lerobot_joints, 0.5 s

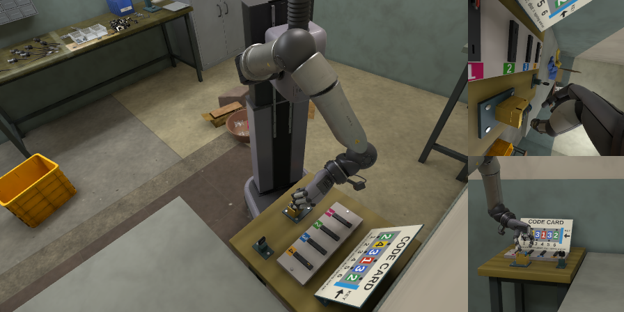R joints 126 -1 22 97 -73 -86 98, 448 -192 75, -49 -55 -68, 68 -73 10, 16, tips 13 19 105, 12 58 105, 6 36 62, -8 34 55. Torso joints 706. Base. Camera 847 -413 695, -70 13 -70, 29 95 -11
{"j1.pos": 125.8, "j2.pos": -1.4, "j3.pos": 22.4, "j4.pos": 97.2, "j5.pos": -73.4, "j6.pos": -86.0, "j7.pos": 98.0, "grip.pos": 19, "thumb_x.pos": 12.7, "thumb_y.pos": 19.1, "thumb_z.pos": 104.6, "index_x.pos": 12.3, "index_y.pos": 58.3, "index_z.pos": 104.9, "middle_x.pos": 5.7, "middle_y.pos": 36.2, "middle_z.pos": 62.0, "ring_x.pos": -8.2, "ring_y.pos": 33.6, "ring_z.pos": 55.0, "t1.pos": 705.7, "forward.pos": 0.0, "left.pos": 0.0, "turn_left.pos": 0.0}

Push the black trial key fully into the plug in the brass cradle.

{"j1.pos": 139.9, "j2.pos": 7.9, "j3.pos": 21.3, "j4.pos": 124.2, "j5.pos": -103.2, "j6.pos": -62.7, "j7.pos": 99.4, "grip.pos": 19, "thumb_x.pos": 12.2, "thumb_y.pos": 20.1, "thumb_z.pos": 104.5, "index_x.pos": 12.3, "index_y.pos": 58.1, "index_z.pos": 104.9, "middle_x.pos": 5.6, "middle_y.pos": 36.3, "middle_z.pos": 62.2, "ring_x.pos": -8.2, "ring_y.pos": 33.6, "ring_z.pos": 55.1, "t1.pos": 705.3, "forward.pos": -0.1, "left.pos": -0.1, "turn_left.pos": 0.0}
